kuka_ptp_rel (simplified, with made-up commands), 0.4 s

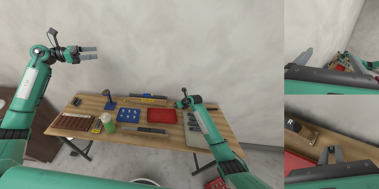R joints 28 19 -21 86 -145 71 -12, 715 -199 28, 49 30 -81, 52 -85 0, 19. L joints 39 50 -7 100 -63 62 -37, 630 309 466, 44 -89 -7, -89 -45 7, 110. Torso joints 683. Base. Camera 137 11 678, 71 8 -70, 11 -99 0

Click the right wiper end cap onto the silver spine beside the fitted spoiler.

R: PTP_REL {A1 1.57, A2 0.42, A3 0.76, A4 4.00, A5 -0.02, A6 5.08, A7 2.48}
R: GRIP(0.0)
L: PTP_REL {A1 -0.11, A2 0.00, A3 0.06, A4 0.03, A5 0.02, A6 -0.01, A7 -0.06}
